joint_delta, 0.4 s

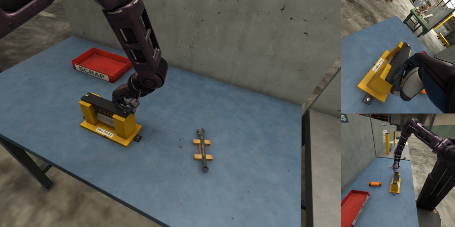R joints 31 127 -130 101 47 51 21, 8 -508 122, 0 -1 -100, 100 8 0, 2, tips 14 28 90, 15 49 91, 6 36 60, -8 34 53, -18 33 48. Torso joints 740. Base. Camera -326 -208 573, 34 -60 -72, -84 -54 5

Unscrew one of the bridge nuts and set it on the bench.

R420432596385246630398498t501506498i501494497m500500495r500500497l500500497 B500500500
